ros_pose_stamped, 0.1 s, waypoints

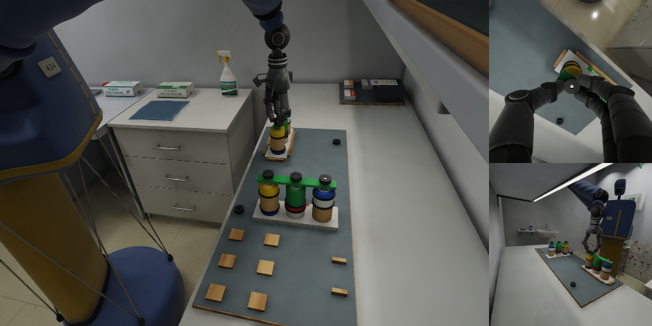R 787 -12 164, -1 0 -100, -17 98 0, 18, tips 0 -21 176, 15 20 177, -15 18 177. Camera 561 -896 600, 9 82 -56, 98 -16 -8
pose: {position: {x: 0.7871, y: -0.0116, z: 0.1637}, orientation: {x: 0.087, y: -0.996, z: 0.001, w: 0.003}}
gripper: {position: 0.0176}
thumb: {thumb_x: 0.0000, thumb_y: -0.0210, thumb_z: 0.1758}
index: {index_x: 0.0152, index_y: 0.0202, index_z: 0.1775}
middle: {middle_x: -0.0152, middle_y: 0.0180, middle_z: 0.1773}

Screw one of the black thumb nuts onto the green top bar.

pose: {position: {x: 0.7850, y: -0.0123, z: 0.1633}, orientation: {x: -0.227, y: -0.974, z: 0.004, w: 0.004}}
gripper: {position: 0.0026}
thumb: {thumb_x: 0.0000, thumb_y: -0.0030, thumb_z: 0.1686}
index: {index_x: 0.0152, index_y: 0.0038, index_z: 0.1718}
middle: {middle_x: -0.0152, middle_y: 0.0048, middle_z: 0.1723}
